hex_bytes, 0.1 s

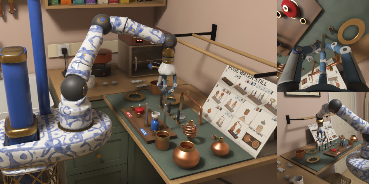R 156 579 1427, 0 100 0, 80 0 60, 20, tips 0 -19 146, 15 9 147, -15 9 147. Base. Camera 708, 1 38 92, 100 -3 0

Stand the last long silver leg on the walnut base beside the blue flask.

8017FF806800800800ECC80080D8007F07F68008107F7800800800800
